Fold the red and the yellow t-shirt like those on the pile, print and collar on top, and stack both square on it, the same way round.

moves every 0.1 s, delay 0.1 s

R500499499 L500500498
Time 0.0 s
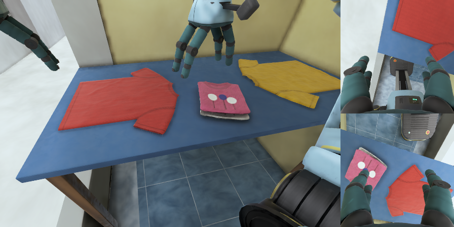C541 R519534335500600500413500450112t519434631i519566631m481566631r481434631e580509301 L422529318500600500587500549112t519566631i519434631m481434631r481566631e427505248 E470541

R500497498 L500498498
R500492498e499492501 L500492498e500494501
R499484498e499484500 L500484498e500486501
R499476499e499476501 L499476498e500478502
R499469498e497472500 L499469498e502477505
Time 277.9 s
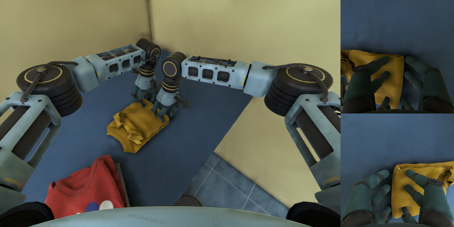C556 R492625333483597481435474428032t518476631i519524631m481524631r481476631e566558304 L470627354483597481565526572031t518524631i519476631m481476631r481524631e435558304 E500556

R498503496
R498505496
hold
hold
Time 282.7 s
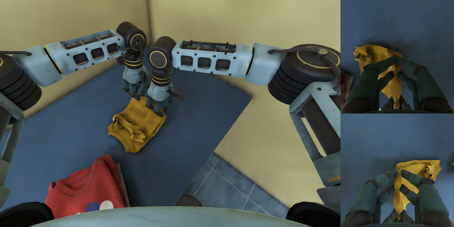C556 R489610329492599490436487424003t519494631i519513632m481510631r481491632e564548304 L465610348491599490564513576000t518502630i519493631m481488632r481506631e416551301 E500556

R490471487504500496500 L489471487504500496500
R489470487504500497500 L489471487504500496500
R490470487504500497500e488481499 L490470487504500496500
R491471488504500497500e489480498 L491470488503500497500
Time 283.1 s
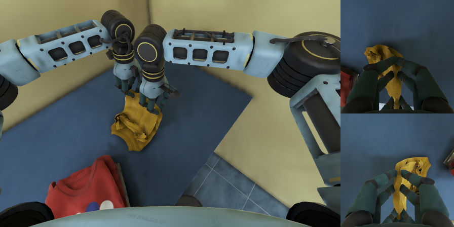C556 R485600325496600495436493424003t519493631i519513632m481510631r481491632e561543304 L462600345495600495564506577000t518502630i519493631m481488631r481506631e408547297 E500556

R492471489503500497500 L492471489502500498500
R493472490503499497500 L493471490502500498500
R494472491 L494472491502500498500
R495473491502499498500 L495473491502499498500
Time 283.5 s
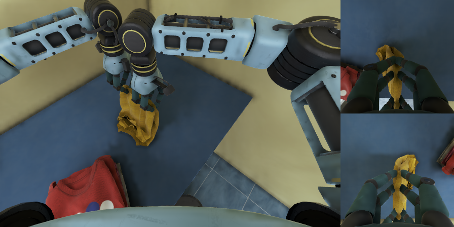C556 R482591322499600499436499423003t519493631i519513631m481510631r481491632e557537304 L459591342498600499564502577000t518502630i519493631m481488631r481506631e402544294 E500556

R496475492502499498500 L495474492502499498500
R497476493 L496476492
R498477493502500499500 L497477493502500499500
R498479494502500499500 L497479493
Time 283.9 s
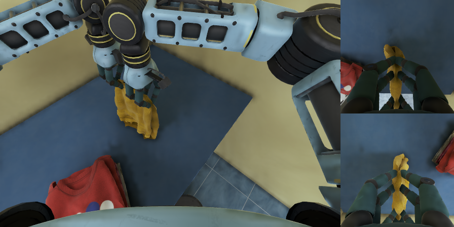C556 R481583320501600501437501423003t519493631i519512631m481510631r481491632e555533303 L457583339501600501564499577000t518502630i519493631m481488631r481506631e399541291 E500556

R499480494502499499500 L498480494501499499500
R499482495 L499482494501499499500
R499484496501499499500 L499484495e498493497
R500489497 Le499494498
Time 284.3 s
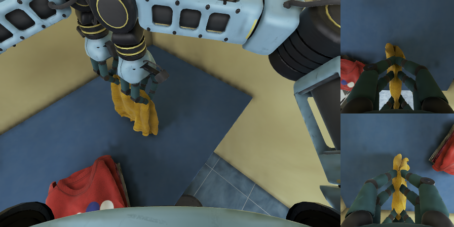C556 R480576319502600503437503422003t519493631i519512631m481510631r481491632e553529302 L456576338502600503563497578000t518502630i519493631m481488631r481506631e397539290 E500556

L500494498
hold
hold
hold
hold
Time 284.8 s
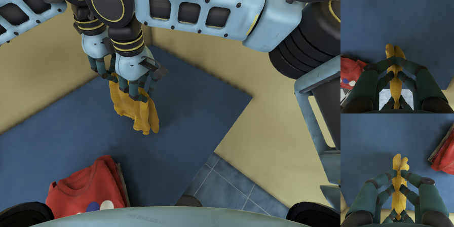C556 R480574318503600503437504422003t519493631i519512631m481510631r481491632e553528302 L456575337502600503563497578000t518502630i519493631m481488631r481506631e397537289 E500556

hold
L502499499
hold
hold
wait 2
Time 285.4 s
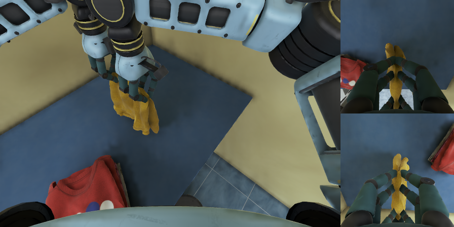C556 R480574318503600503437504422003t519493631i519512631m481510631r481491632e553528302 L456574337502600503563497578000t518502630i519493631m481488631r481506631e397537289 E500556

R502499499e501496499
R502494499e501492499 L501494499e501495500
R502486499e500485499 L501486499e501487500
R501477498e499479499 L501476499e501479501
R501469498e499474499 L501469498e502474501
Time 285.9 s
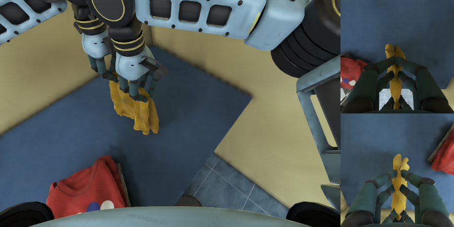C556 R480574318503600503437504422003t519493631i519512631m481510631r481491632e553527301 L456574337502600503563497578000t518502630i519493631m481488631r481506631e397537289 E500556

R501470498e499474500 L501469498e501474501
R501471499e499474500 L501471499e501473501
R501473499e499474500 L501473499e501474501
R501474499e500475500 L501474499e501474501
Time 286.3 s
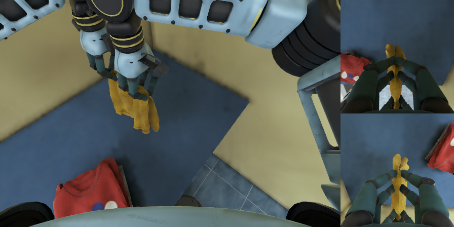C556 R480573318503600503437504422003t519493631i519512631m481510631r481491632e553527301 L456573337502600503563497578000t518502630i519493631m481488631r481506631e397536289 E500556

R501476499e500476501 L502476499e500476501
R501482499e501479501 L502482499e500479500
hold
L501496499
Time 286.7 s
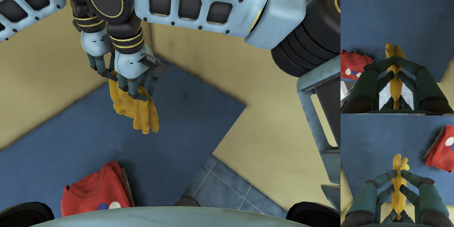C556 R480573318503600503437504422003t519493631i519512631m481510631r481491632e553527301 L456573337502600503563497578000t518502630i519493631m481488631r481506631e397537289 E500556

hold
hold
hold
B497500504
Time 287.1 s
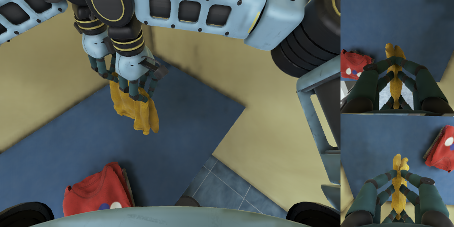C556 R480574318503600503437504422003t519493631i519512631m481510631r481491632e553527301 L456574337502600503563497578000t518502630i519493631m481488631r481506631e397537289 E500556

R502499498 B488502514
B475503527
B463505540
B453505551
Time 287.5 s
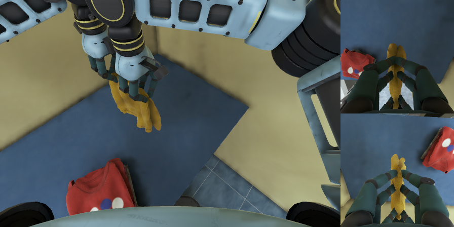C556 R480574317502600502437503422003t519493631i519512631m481510631r481491632e552527299 L456575336501600502563498578000t518502630i519493631m481488631r481506631e396536286 E500556

B445506560
B439506567
B435506571
B434506572
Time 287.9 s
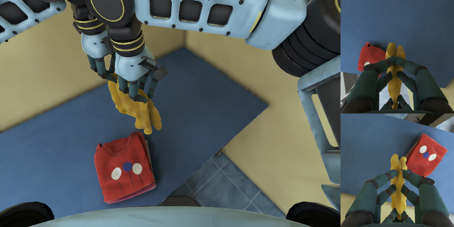C556 R480574318503600503437504422003t519493631i519512631m481510631r481491632e553527301 L456574337502600503563497578000t518502630i519493631m481488631r481506631e397537289 E500556

B436506570
B440505566
B447505559
B455505550
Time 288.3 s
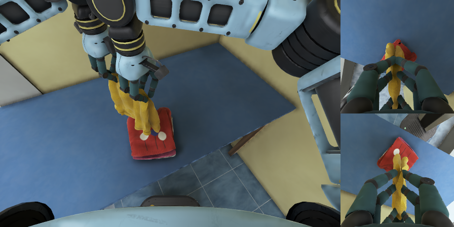C556 R480574318503600503437504422003t520494631i519512631m481510631r481491632e554527302 L457574337502600503563497578000t518502630i519493631m481488631r481506631e398537290 E500556

B466504538
B477503525
B489501512
hold
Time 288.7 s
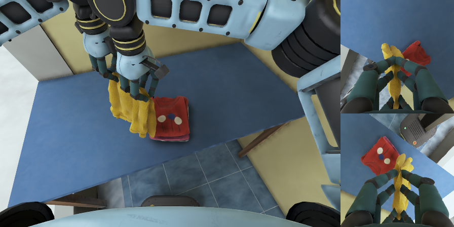C556 R480574319503600503437504422003t520494631i519512631m481510631r481491632e554527303 L457574338502600503563496578000t518502630i519493631m481488631r481506631e398537291 E500556

hold
hold
hold
hold
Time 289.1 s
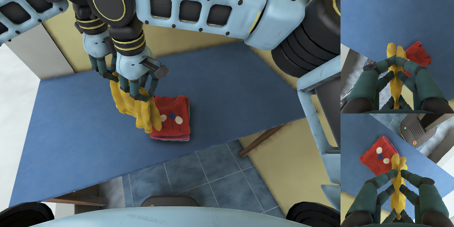C556 R480574318503600502437504422003t520494631i519512631m481510631r481491632e553527300 L456575337502600502563497578000t518502630i519493631m481488631r481506631e397537289 E500556

hold
hold
hold
hold
